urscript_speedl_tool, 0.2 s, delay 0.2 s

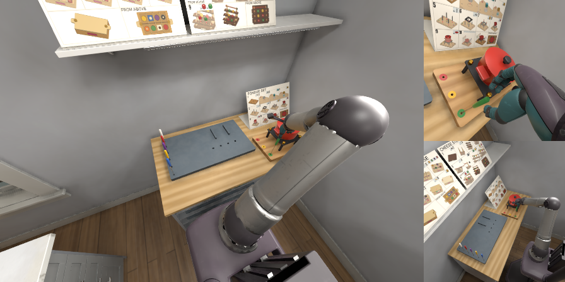R 408 603 575, 3 100 6, 56 -6 83, 33, tips 15 23 124, 23 71 126, 6 71 125, -10 41 66, -21 39 59. Base. Camera 833, 0 76 65, 100 0 0

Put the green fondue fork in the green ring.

speedl(in_tool([-0.004, -0.003, 0.053, 0.04, -0.03, 0.00]), a=5)
rq_move(182)
set_thumb([0.000, 0.026, 0.000])
set_index([0.005, -0.033, 0.000])
set_middle([0.000, -0.025, 0.000])
set_ring([0.000, 0.000, 0.000])
set_little([0.000, 0.000, 0.000])
set_base([0.000, 0.000, 0.00])
